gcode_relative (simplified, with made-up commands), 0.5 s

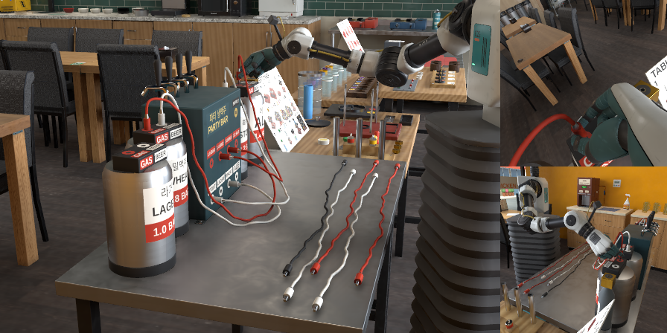R 571 -672 299, 75 29 -59, 29 -95 -9, 4, tips 15 34 124, 15 61 125, 6 45 63, -10 43 56, -22 42 51. Base. Camera 725 1386 630, -9 -95 -30, -100 9 0

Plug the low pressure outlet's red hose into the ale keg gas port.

G91 G1 X-0.2 Y0.9 Z-5.1 A0.0 B0.0 C0.0 S0.0
